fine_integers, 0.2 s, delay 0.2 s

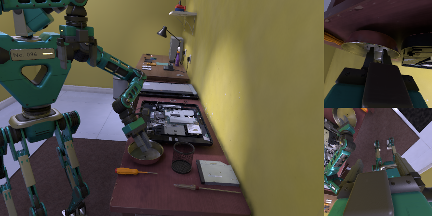R 340 69 383, 0 0 -100, 0 -100 0, 94. L 488 272 40, 64 17 -75, -26 97 0, 24. Camera 1057 -265 549, -63 68 -38, 71 70 8
33961,6890,38277,-31415,-14,7,9400,48769,27170,4022,-3142,23945,1159,2444

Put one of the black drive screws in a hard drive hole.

33954,6879,38278,-31418,-11,10,9400,48818,27190,2930,-3152,23939,1144,2444
